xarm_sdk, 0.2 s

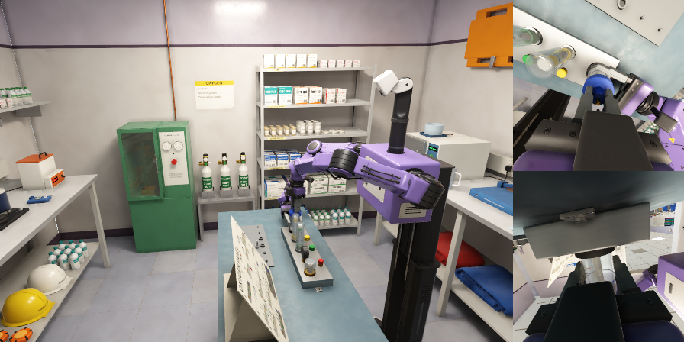R 433 -140 79, -3 99 -15, -100 -4 0, 51. L 433 -142 157, 1 -5 -100, 29 -96 5, 23. Base. Camera 727 1163 792, -8 -95 -32, -100 9 -1
right.set_servo_cartesian([432.8, -139.9, 78.9, -179.3, 81.1, -87.3])
right.set_gripper_position(462)
left.set_servo_cartesian([432.5, -141.5, 157.1, 177.1, 0.1, 16.7])
left.set_gripper_position(205)
base.move(0.0, 0.0, 0.0)

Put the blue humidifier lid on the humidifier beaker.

right.set_servo_cartesian([432.9, -140.2, 75.8, -179.4, 81.1, -87.5])
right.set_gripper_position(372)
left.set_servo_cartesian([433.9, -144.3, 155.5, 179.1, 0.1, 16.7])
left.set_gripper_position(1)
base.move(-0.1, 0.0, 0.0)
